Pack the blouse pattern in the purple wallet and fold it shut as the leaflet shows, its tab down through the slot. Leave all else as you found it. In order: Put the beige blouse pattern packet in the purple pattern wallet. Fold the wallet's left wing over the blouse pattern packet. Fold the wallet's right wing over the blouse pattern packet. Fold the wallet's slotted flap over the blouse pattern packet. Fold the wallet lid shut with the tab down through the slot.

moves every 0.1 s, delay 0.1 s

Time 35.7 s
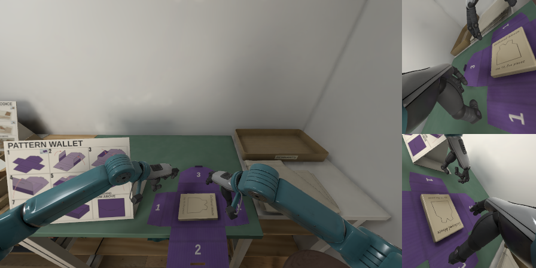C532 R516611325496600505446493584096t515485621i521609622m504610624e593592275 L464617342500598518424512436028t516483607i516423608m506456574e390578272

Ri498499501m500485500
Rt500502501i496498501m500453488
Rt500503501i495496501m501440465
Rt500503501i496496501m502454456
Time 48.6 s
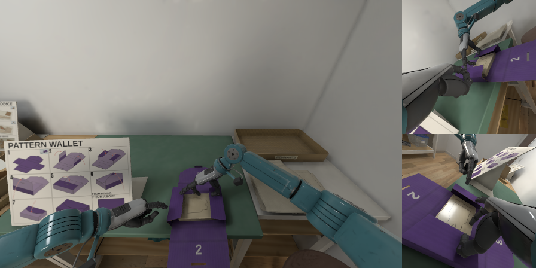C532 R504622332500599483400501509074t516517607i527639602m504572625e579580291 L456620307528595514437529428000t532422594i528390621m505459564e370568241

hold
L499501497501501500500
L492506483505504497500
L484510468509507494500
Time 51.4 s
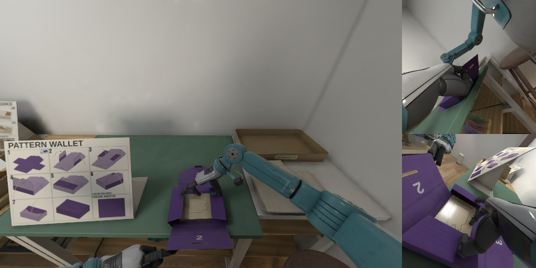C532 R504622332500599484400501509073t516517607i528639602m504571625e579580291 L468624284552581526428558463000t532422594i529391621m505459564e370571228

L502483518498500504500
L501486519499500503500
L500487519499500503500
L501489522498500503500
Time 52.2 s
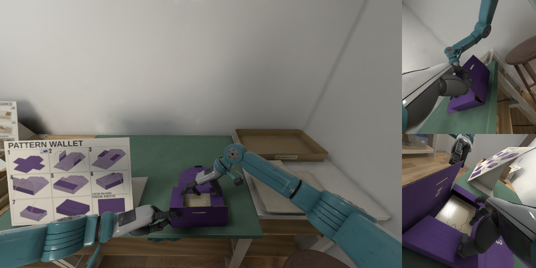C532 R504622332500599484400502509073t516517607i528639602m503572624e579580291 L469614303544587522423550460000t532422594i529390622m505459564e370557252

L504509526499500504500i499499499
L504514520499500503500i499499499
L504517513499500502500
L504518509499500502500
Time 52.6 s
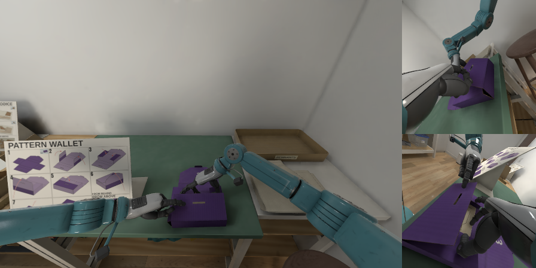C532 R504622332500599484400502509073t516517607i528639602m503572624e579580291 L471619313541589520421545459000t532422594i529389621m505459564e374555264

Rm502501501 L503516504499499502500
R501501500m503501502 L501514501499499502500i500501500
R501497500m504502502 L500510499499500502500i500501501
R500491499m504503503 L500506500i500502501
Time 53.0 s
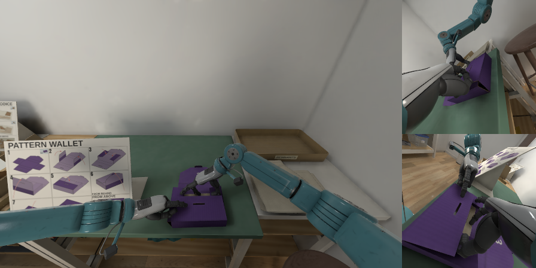C532 R504622332500599484400502509073t516517607i528638602m505572625e579580291 L471625315538590519420543458000t532422594i528388620m505459564e377559266

R500481500m501502501e504489505 L500503500
R500475500m498499499 Li501503501
R500483500m497498498
Li501504501
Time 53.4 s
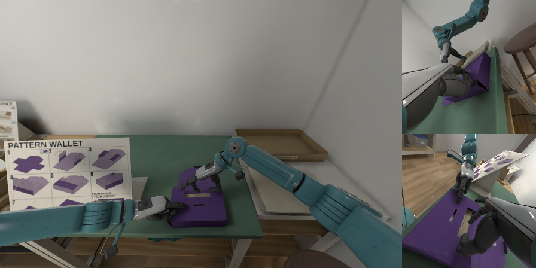C532 R504614331500599484400502509074t516517607i528638602m506573626e580577293 L471626315538590519420543459000t532422594i528388621m505459564e377560267

hold
Li501504502
R500500500i497494505m500493496 Li501504502
R501495505499504500500i488456522m501471466
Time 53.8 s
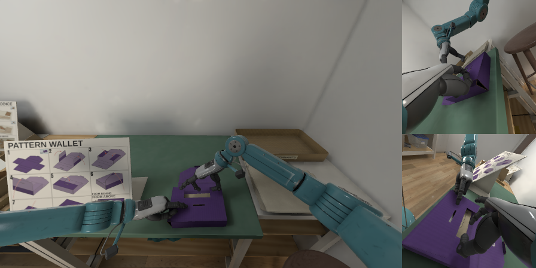C532 R504614331500599483400502509073t516517607i528638602m505572625e580576293 L471626315538590519420543459000t532422594i529389621m505459564e377560267

R502489511499509500500i488447513m502472450 Li501505502
R502490518499513499500i492454503
R502497523499517499500i499475487m501498479
R502502525498519499500t500502500i500493498
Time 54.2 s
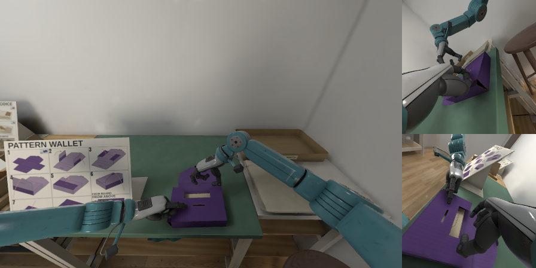C532 R505611337499598482403503523032t516517607i515584616m506543577e580574294 L471626315538590519420543459000t532422594i529389621m505459564e377560267

R503504525498519499500t500506499i500495503m500500497 Li500504501
R503504525499519499500t500501500i500498497m500500499
R503504526499519498500t500502500i500497497
R503505526499519498500t501506499i501492496m500500498
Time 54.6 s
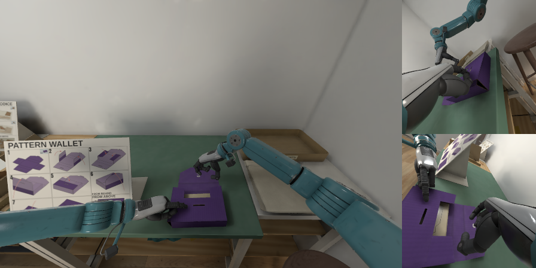C532 R506612348495598480413506550025t516520606i516577612m506544573e578573295 L471626315538590519420543458000t532422594i529390621m505459564e377560267

R502505525499519499500t500498500i499503499m500500499 Li500505501
R503506525499519499500t500498500i500503500m500500501
R503506525499519499500t500501500i500500499m499500500 Li500505502
R502507524499519498500t500508498i501491497m500500497 Li500506502
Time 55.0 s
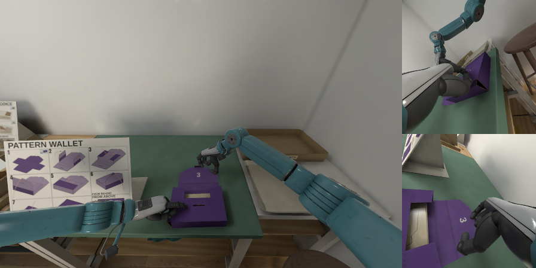C532 R507615358491597479431509571026t516520606i516578610m506543573e574572297 L471626315538590519420543459000t532422594i529390621m505459564e377560267

R501508523499519498500i501491497
R500511521498519499500t500494501i500503498m500500502 Li500505502
R500515517498519499500m500500504
R497521511498518498500
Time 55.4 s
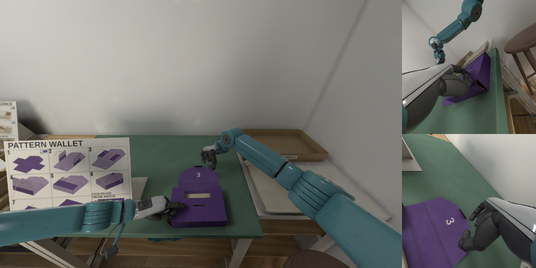C532 R507619368487597479454513588020t516523606i517572608m506543572e568570298 L471626315538590519420543459000t532422594i529390621m505459564e377560267

R495528505497517498500 Li499505502
R496523501497512499500
R498510500499505499500
L500502500
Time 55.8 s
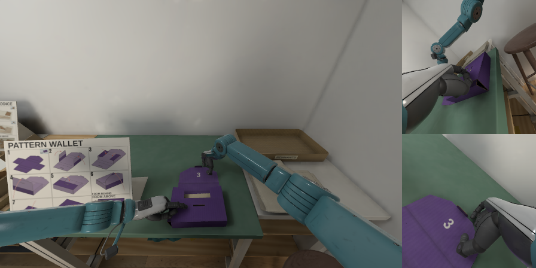C532 R506628370484596478473517595028t516517607i516577608m506544574e561572298 L471626315538590519420543459000t532422594i529390621m505459564e377560267

hold
hold
R500505500
R500511499
R500510495
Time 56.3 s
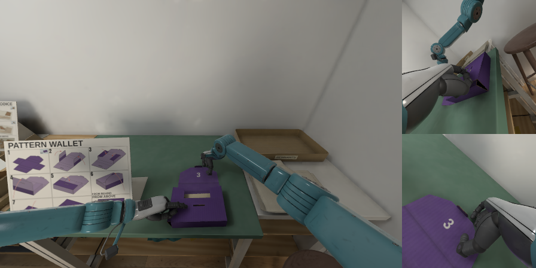C532 R505628370485596478473517595028t516517607i516577608m506544574e561573298 L471626315539590519420543459000t532422594i529390621m505459564e377560267

R500505491e512504498
R501501489t499500500e514503498
R501498490t500500499
R500492493
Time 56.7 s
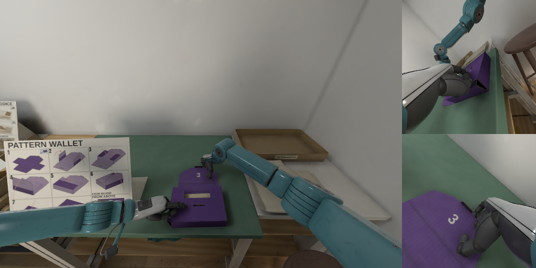C532 R506631367485597479473517595028t516517607i516577608m506544574e564575297 L471625315539590519420543459000t532422594i529390621m505459564e377560267

R499486496i500499500 Li500505502
R499478494
R499472489500499499500i501498499
R499467480501499498500t500499500 Li499505501
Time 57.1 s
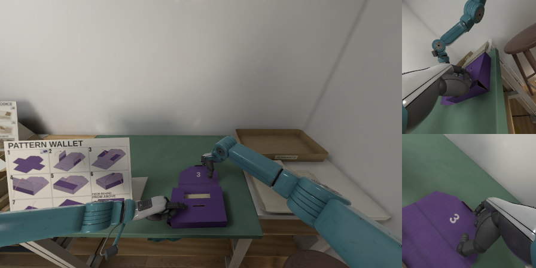C532 R506625364485597478473517595028t516518606i516578608m506544574e568574297 L471626315539590519420543459000t532422594i529391622m505459564e377560267

R498464472500499498500i501497499
R498466465500499498500i500497499 Li499504501
R498471461500500497500e518493499
R498479457500500497500e516496498
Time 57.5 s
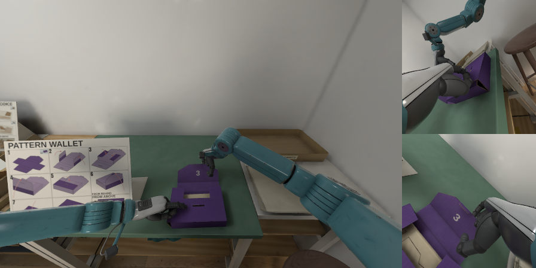C532 R505611353488597480473516595028t516517606i516576607m506544574e576572296 L471626315539590519420543459000t532422594i529391621m505459564e377560267

R498487455500499498500i500499500e513500496
R498497454499499498500e511505494
R499505454499499497500
R499513460 Li499504502
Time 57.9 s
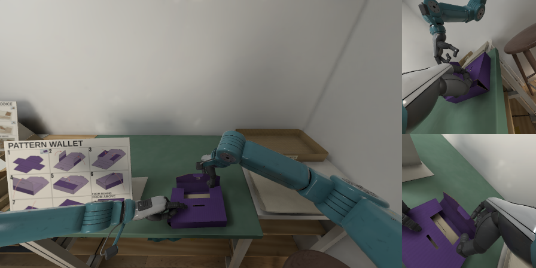C532 R505605334491598481473516595027t516517606i516575607m506544574e582571295 L471626315539590519420543459000t532422594i529391621m505459564e377560267

R499518469500500498500
R500520478500500498500i500501501 L500502499i499504502
R500520486 L500501498
R500517492 L500501498
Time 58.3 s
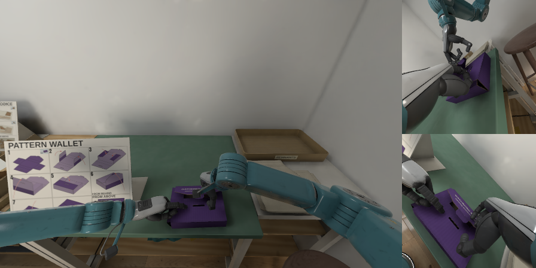C532 R505611320494598482473516595027t516517606i516575607m506544574e584577291 L471626314539590519420543459000t532422594i528390622m505459564e377560267

R500512495 L500500497i500503501
R500507497 Li501503501
R500503499
hold
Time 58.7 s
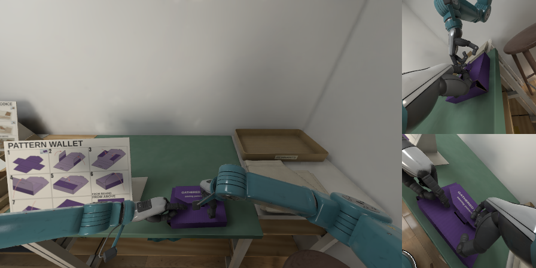C532 R505616318495598481473517595028t516517606i516576608m506544574e585580289 L471625313538590519420543458000t532422594i528391622m505459564e376560266

Li501502500
hold
R500503500i499501500
R500506500
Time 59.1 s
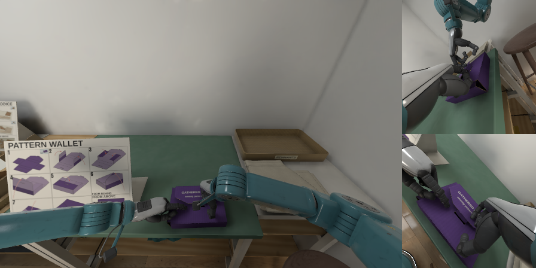C532 R505617318495598481473517595028t516517606i516576608m506544574e585580289 L471625313538590519420543458000t532422594i529391622m505459564e377560266

R500508499
R500507499i500501499
R500507500
R500506500
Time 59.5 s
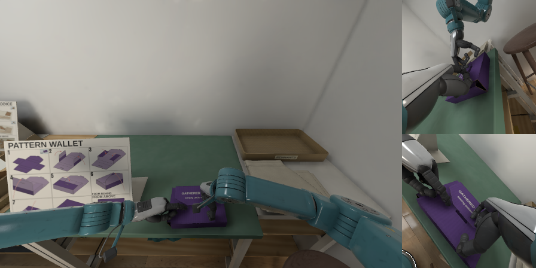C532 R505619317495598481473517595028t516517606i516577607m506544574e585581289 L471625313538591519420542458000t532422594i529390621m505459564e377560266

R500505500i499501501
hold
Ri499501502
hold
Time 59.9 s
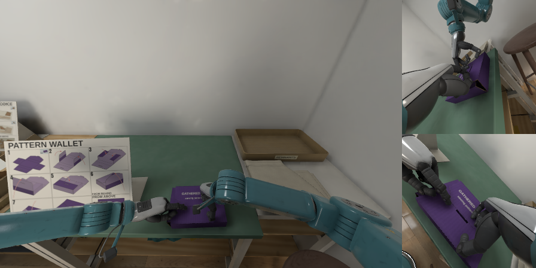C532 R505620318494598482473516595027t516517606i516576606m506544574e585581288 L471625313538591519420542458000t532422594i529390621m505459564e377560266

Ri499502502 L500500500
L498495499499498501500i501502501
L494489498498496501500
Ri499503502 L487487496496493501500i500500501
L481490493493488502500i499498500
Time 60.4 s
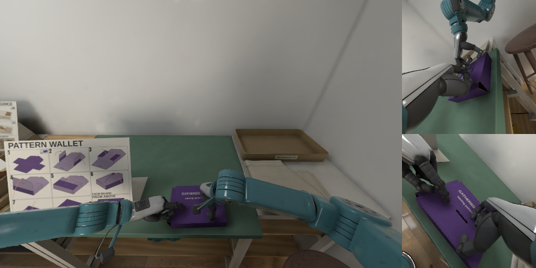C532 R505620318494598482473516595027t516517606i516576607m506544574e585581288 L470622313536591519421541454000t532422594i530392622m505459564e375558265

L477493492491486502500i499498499
Ri499503502 L476495492491485502500
Ri499503502 L477498492492485502500
L478503492492486502500
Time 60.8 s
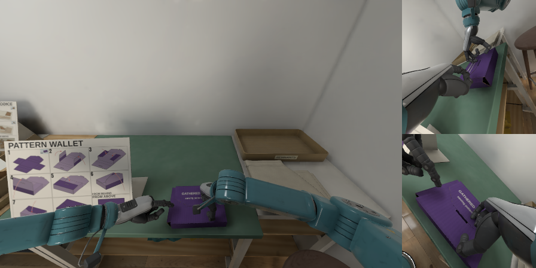C532 R505620318494598482473516595027t516517606i516576607m506544574e585581288 L460619309530594514432532434000t532422594i529390621m505459564e370554256

L486513495494490502500
Ri499504502 L496523499
L506521501
L511510500
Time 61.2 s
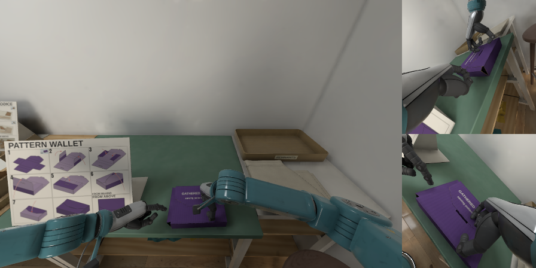C532 R505620318494598482473516595028t516517606i516576608m506544574e585581288 L455626307527596511439525425000t532422594i529390621m505459564e369555252

L512502500
L510500501
L506500501
hold
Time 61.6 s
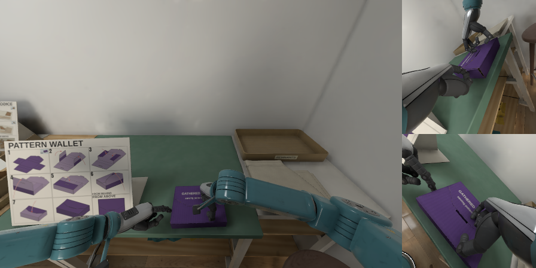C532 R505620318494598482473516595028t516517606i516576608m506544574e585581288 L460627307527596511439526425000t532422594i528391621m505459564e371559255

L501500500
Li501499500
Ri499505502
Li502499500
hold
Li502498499
Le500507495
Li502498499e500512491
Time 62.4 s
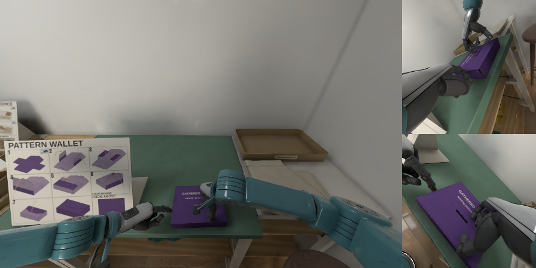C532 R505620318494598482473516595028t516517606i516576608m506544574e585581288 L460627307527596511440526425000t532422594i528391622m505459564e371559255

Li503497499e500513490
Le500513490
Le501514489
Le502515489
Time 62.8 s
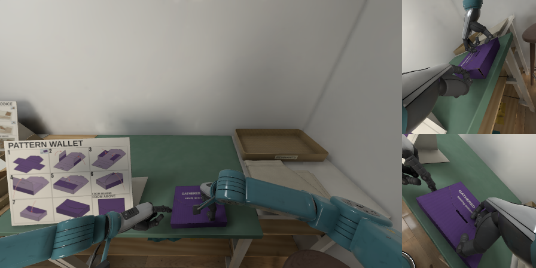C532 R505620318494598482473516595028t516517606i516576608m506544574e585581288 L460627307527596511440526424000t532422594i529391622m505459564e371564251

Li503497498e502515489
Le503516489
Ri499505501 Le504517488
Le505518487
